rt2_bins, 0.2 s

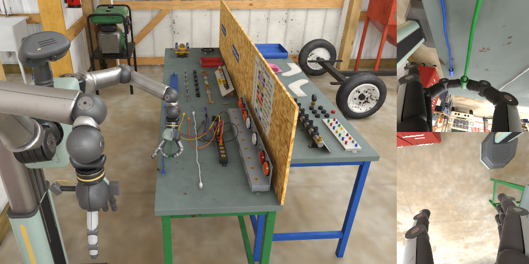R 341 -591 435, 0 0 -100, 0 100 0, 126, tips 0 -75 145, 23 74 147, 0 74 147, -23 74 147. L 488 273 58, -8 -48 -88, 100 1 -10, 8, tips 0 15 129, 23 -89 140, 0 -10 131, -23 -86 141. Base. Camera 537 -1236 1057, 5 87 -49, 100 -6 0

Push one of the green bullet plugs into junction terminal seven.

0 128 128 128 128 128 128 0 128 128 128 128 128 128 128 128 128 128 128 128 128 129 140 132 122 123 255 128 128 128 128 128 128 128 128 128 128 128 127 128 128 128
